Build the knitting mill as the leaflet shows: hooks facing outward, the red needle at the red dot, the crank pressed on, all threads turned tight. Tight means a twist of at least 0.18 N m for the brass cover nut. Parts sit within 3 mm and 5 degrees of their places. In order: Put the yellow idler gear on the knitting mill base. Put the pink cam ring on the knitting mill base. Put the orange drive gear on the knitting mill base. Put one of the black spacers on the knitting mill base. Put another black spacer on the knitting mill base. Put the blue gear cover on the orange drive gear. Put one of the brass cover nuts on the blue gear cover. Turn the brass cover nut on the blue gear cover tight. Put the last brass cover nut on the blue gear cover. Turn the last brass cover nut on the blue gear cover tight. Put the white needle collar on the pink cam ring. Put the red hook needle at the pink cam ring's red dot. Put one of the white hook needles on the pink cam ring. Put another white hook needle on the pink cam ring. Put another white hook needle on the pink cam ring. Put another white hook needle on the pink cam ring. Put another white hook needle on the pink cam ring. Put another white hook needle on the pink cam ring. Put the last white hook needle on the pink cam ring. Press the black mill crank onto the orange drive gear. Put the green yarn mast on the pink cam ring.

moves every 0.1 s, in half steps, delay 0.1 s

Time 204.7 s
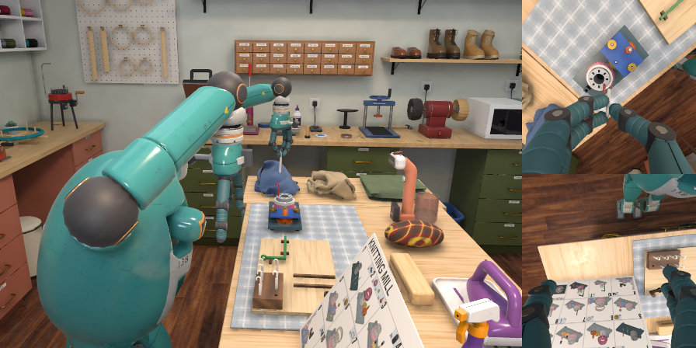C518 R487579432500600501509499600126t500425646i512574647m488574647e449554376 L520601627500600503424502435000t500508645i512492646m488491646e449564637

L504584529
L502584509500502500500
L501564499
L500538497
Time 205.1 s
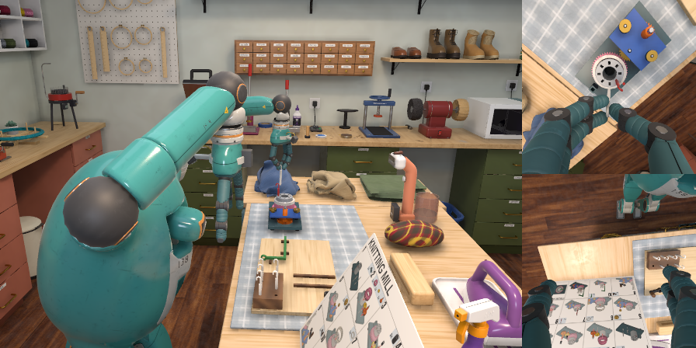C518 R487579432500600501509499600126t500425646i512574647m488574647e449554376 L521618633500600503422502438000t500508645i512492646m488491646e446565637

L499516499
L500504500
hold
hold
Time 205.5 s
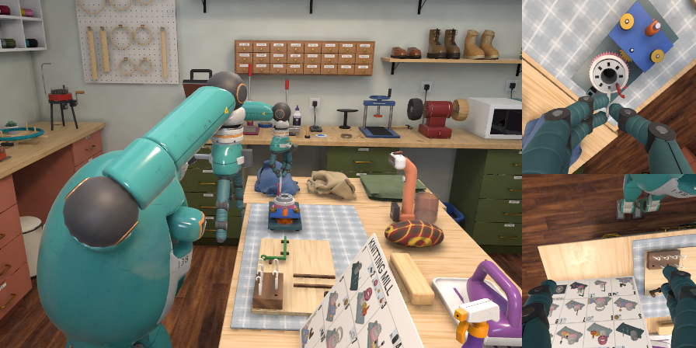C518 R487579432500600501509499600126t500425646i512574647m488574647e449554376 L521622633500600503422502438000t500508645i512492646m488491646e446565637

L500504500505498503500
L501508499510498505500
L500510497507498502500
L499512499
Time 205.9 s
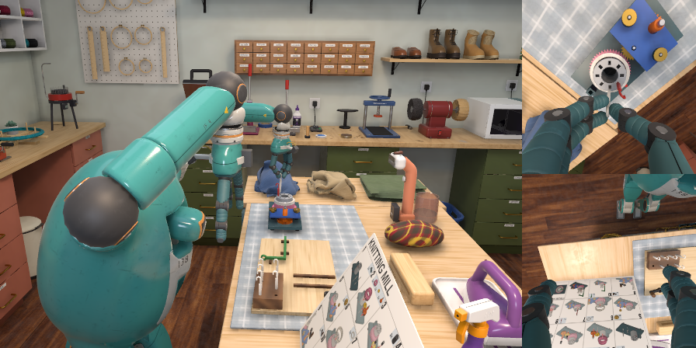C518 R487579432500600501509499600126t500425646i512574647m488574647e449554376 L521623633498600508423504437000t500508645i512492646m488491646e447566637

L499514501
L500518500
L500522500
L500526500
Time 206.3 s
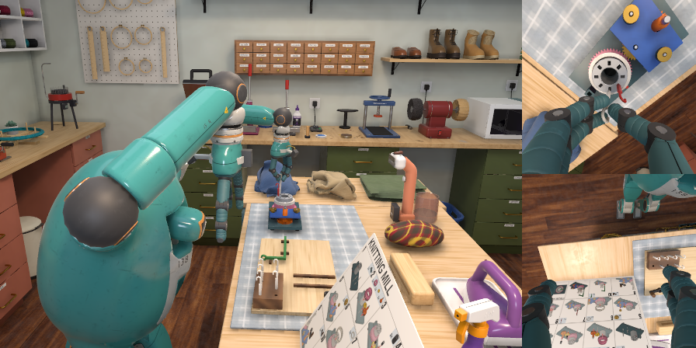C518 R487579432500600501509499600126t500425646i512574647m488574647e449554376 L521627633498600508423504437000t500507645i512493646m488492646e447566637

L500520500
L500512500
hold
L500502500
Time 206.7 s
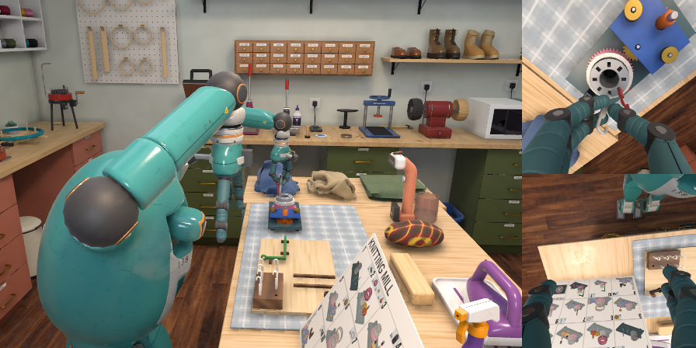C518 R487579432500600501509499600126t500425646i512574647m488574647e449554376 L521630633498600508423504437000t500507645i512493646m488492646e447566637

hold
hold
L499500501
L496500501
L493498501
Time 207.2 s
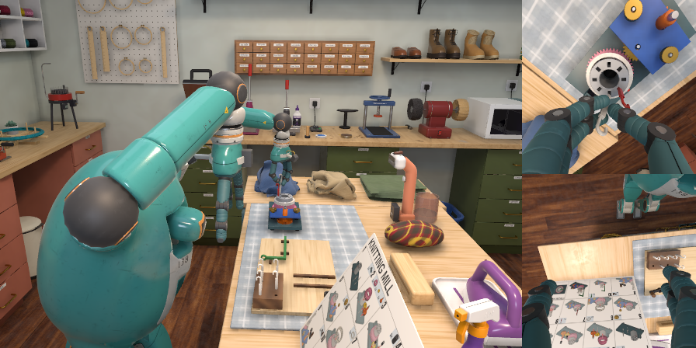C518 R487579432500600501509499600126t500425646i512574647m488574647e449554376 L520630633498600508423504437000t500507645i512493646m488492646e447566637

L493498501
L493498498
L493498498
L496498498
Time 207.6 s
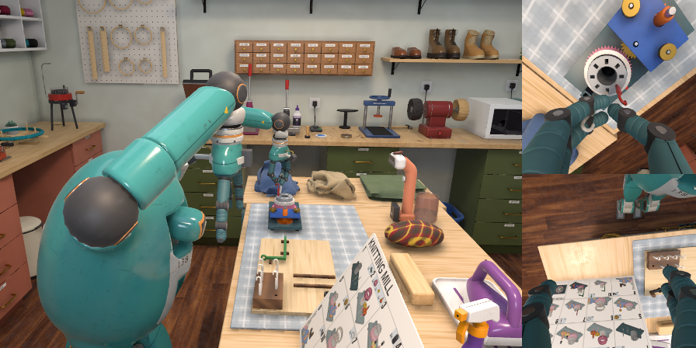C518 R487579432500600501509499600126t500425646i512574647m488574647e449554376 L519630633498600508423504437000t500507645i512493646m488492646e445565637

L496496498
L496494498
L497494497
hold
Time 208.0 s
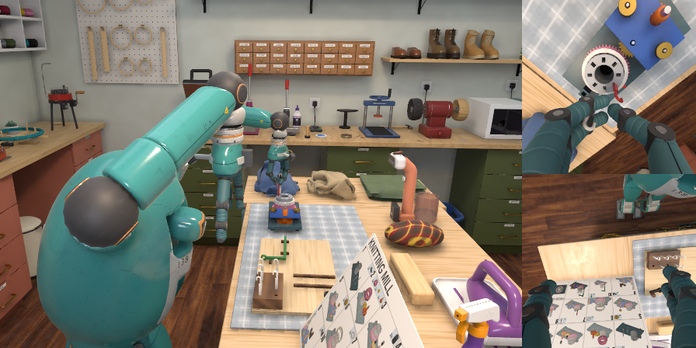C518 R487579432500600501509499600126t500425646i512574647m488574647e449554376 L518629633499600508423504437000t500507645i512493646m488492646e445565637

hold
hold
hold
L500498503497510500500
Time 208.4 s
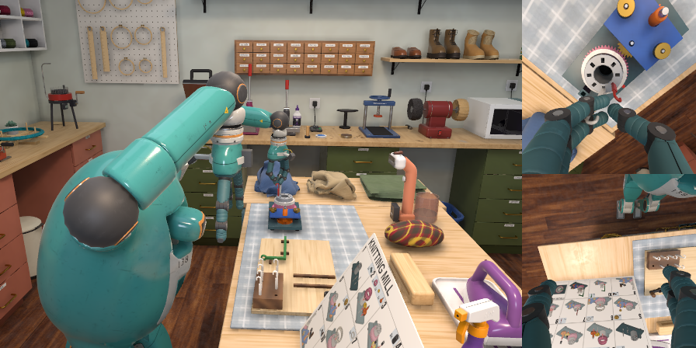C518 R487579432500600501509499600126t500425646i512574647m488574647e449554376 L518629632499600508423504437000t500507645i512493646m488492646e445565637

L498496504494520500500
L497494505493524501500
L496494504492526500500
L497496503493526498500
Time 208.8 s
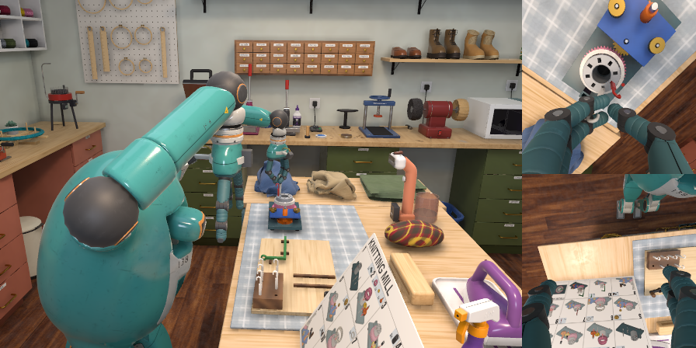C518 R487579432500600501509499600126t500425646i512574647m488574647e449554376 L517628633499600504414501448000t500507645i512493646m488492646e443564637

L499496501494522500500
L499496499496514501500
L499498496
L497498494500500500500
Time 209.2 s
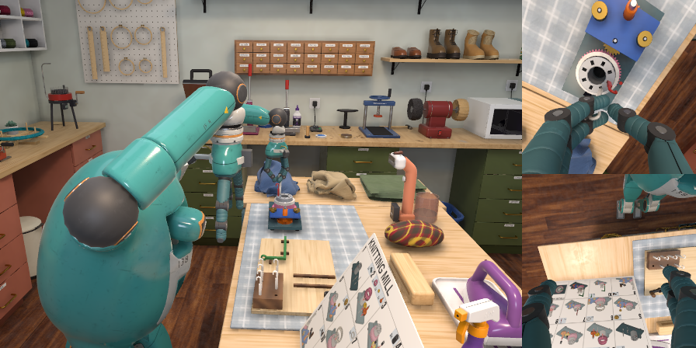C518 R487579432500600501509499600126t500425646i512574647m488574647e449554376 L517627633499600500408499461000t500507645i512493646m488492646e443564637

L497498494
L497500494
L497500494
hold
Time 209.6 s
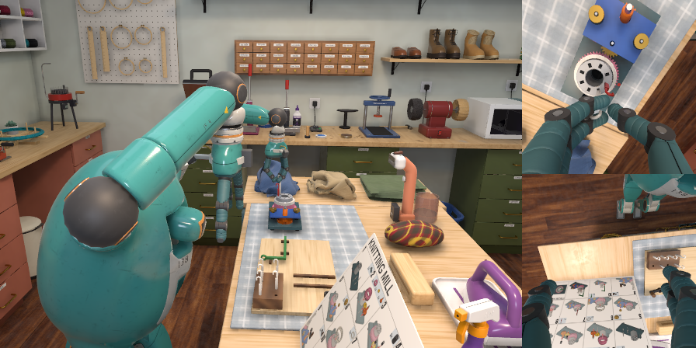C518 R487579432500600501509499600126t500425646i512574647m488574647e449554376 L516627632500600500408500460000t500507645i512493646m488492646e442563637

hold
hold
hold
L500498497500484500500
L502494496500470500500
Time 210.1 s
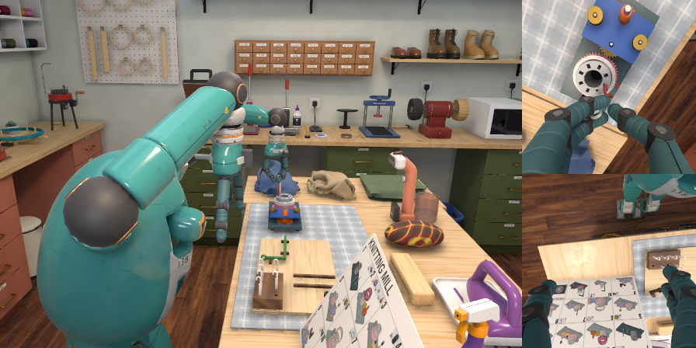C518 R487579432500600501509499600126t500425646i512574647m488574647e449554376 L516627631500600500409500459000t500507645i512493646m488492646e442563637

L503492495500466500500
L502492496500468500500
L500488497500478500500
L501482499500488500500
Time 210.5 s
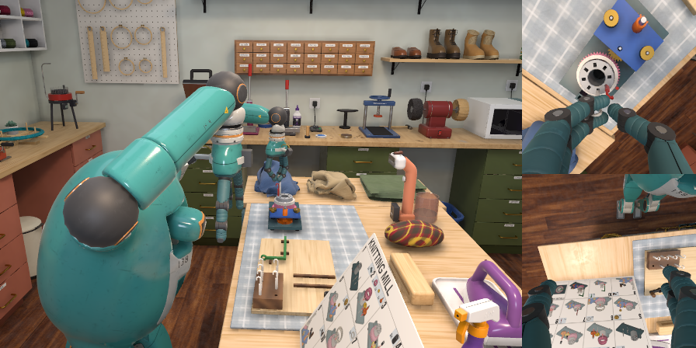C518 R487579432500600501509499600126t500425646i512574647m488574647e449554376 L517625630500600500421500438000t500507645i512493646m488492646e442563637

L500476500500494500500
L501476501500494500500
L503480503500472500500t500501500i500499500
L505486503500448500500t500504500i500497500m500498500
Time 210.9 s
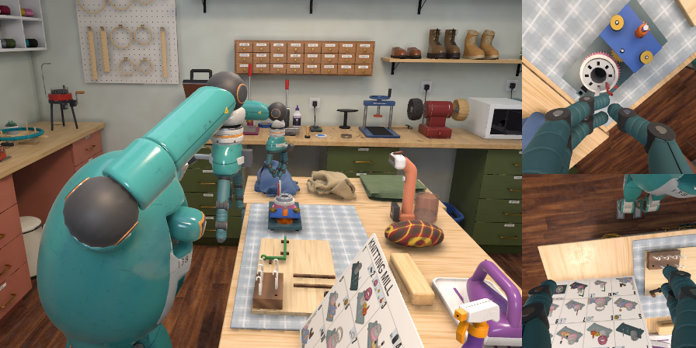C518 R487579432500600501509499600126t500425646i512574647m488574647e449554376 L517620631500600500427500432000t500507645i512493646m488492646e442563637

L505494503499432501500t500505501i500496501m500496501
L505498503499426501500t500505501
L505498503501424501500
L505498503501424501500i500499500
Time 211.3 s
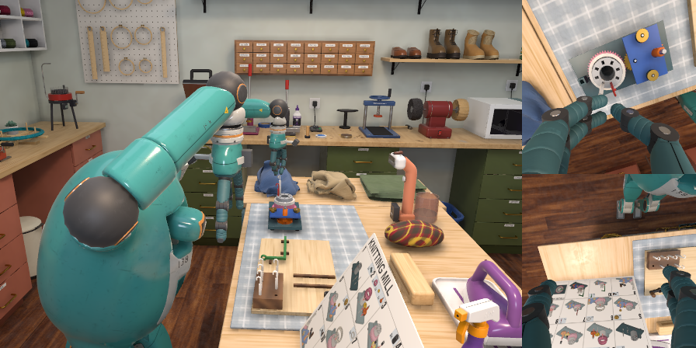C518 R487579432500600501509499600126t500425646i512574647m488574647e449554376 L518618631500600499470499405006t500512646i512489647m488489646e444563637

L504498504500424500500
L504496504500424500500
L504496504500424500500
L505498503500426500500
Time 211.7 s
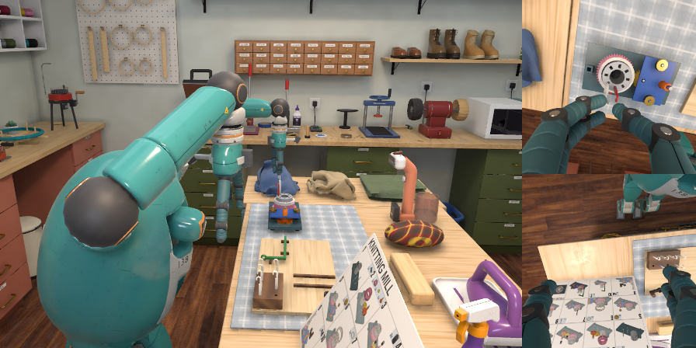C518 R487579432500600501509499600126t500425646i512574647m488574647e449554376 L519618632500600500527500404007t500513646i512489647m488489647e445564637

L505498503500436500500
L503498503500452500500
L501500501500472500500
hold
